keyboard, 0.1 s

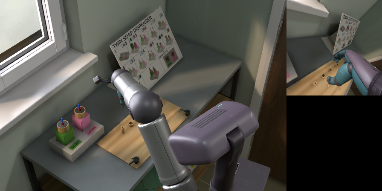R -92 1192 1302, -1 100 0, 13 0 99, 59, tips 15 10 124, 24 84 126, 6 84 125, -10 40 66, -22 40 59. Base. Camera 1354, -1 67 74, 100 1 0

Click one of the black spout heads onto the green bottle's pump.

> d18 f4 w4 e4 x1
